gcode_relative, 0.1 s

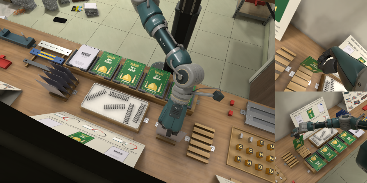R 691 124 176, -4 0 -100, 100 0 -4, 0, tips 15 42 124, 24 53 125, 7 53 125, -10 41 58, -21 39 52. Base. Camera 935 83 817, -46 -18 -87, -38 93 1

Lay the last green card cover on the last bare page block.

G91 G1 X-11.6 Y-4.5 Z15.8 A-0.7 B0.0 C1.1 S0.0
